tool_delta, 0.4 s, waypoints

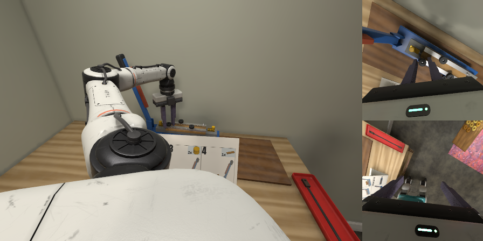R 372 103 -94, 0 100 0, 18 0 -98, 128. L -61 442 674, 0 100 0, 89 0 47, 34. Base. Head 80 32. Camera 563, 0 53 85, 100 0 0

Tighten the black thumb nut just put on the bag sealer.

R500500500 L500500500500500393500 B500500500
